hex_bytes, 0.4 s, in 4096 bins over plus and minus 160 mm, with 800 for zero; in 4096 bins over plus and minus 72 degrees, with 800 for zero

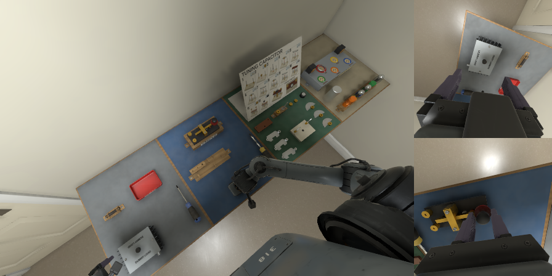R 141 891 98, 0 100 0, -82 0 -57, 36. L -298 736 -200, 0 99 14, -69 -10 71, 94. Base. Head -36 69. Camera 955, 0 93 36, 100 0 0

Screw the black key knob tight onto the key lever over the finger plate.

8037FB7FB7FC7FF2AD9D2800800800800800800000800800800800800
